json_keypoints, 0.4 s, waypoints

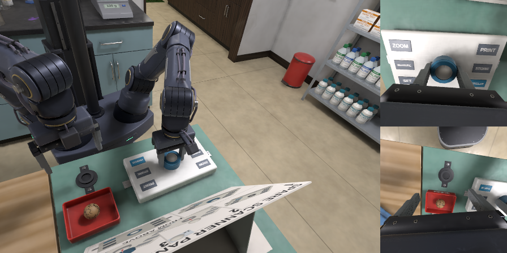R 410 -207 137, 0 0 -100, 0 100 0, 110. L 510 23 48, 0 0 -100, -26 -96 0, 56. Base. Camera 812 -262 597, -47 54 -69, 66 74 12
{"right": {"points": [409.9, -207.3, 256.8, 409.9, -272.3, 136.9, 409.8, -142.4, 136.8]}, "left": {"points": [510.3, 22.4, 168.3, 500.3, -14.0, 48.2, 520.4, 59.3, 48.4]}, "base": [0.0, 0.0, 0.000]}

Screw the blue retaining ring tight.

{"right": {"points": [409.9, -207.5, 256.8, 409.9, -272.5, 136.8, 409.8, -142.6, 136.8]}, "left": {"points": [510.6, 22.5, 168.7, 500.8, -8.7, 48.7, 520.3, 54.3, 48.8]}}
